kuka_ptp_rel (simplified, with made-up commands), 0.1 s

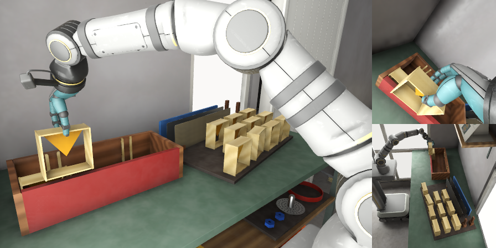R joints -19 39 16 61 -35 52 43, 608 246 242, 0 0 -100, 100 -1 0, 38, tips 12 13 105, 20 64 106, 5 64 105. Torso joints 586. Base. Camera 10 364 428, 74 -60 -30, -62 -78 2

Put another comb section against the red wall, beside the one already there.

PTP_REL {A1 -0.08, A2 -0.03, A3 -0.02, A4 0.03, A5 -0.05, A6 0.02, A7 0.08}
GRIP(23.8)
SET_base({forward 10.5, left -20.5, turn_left -0.01})
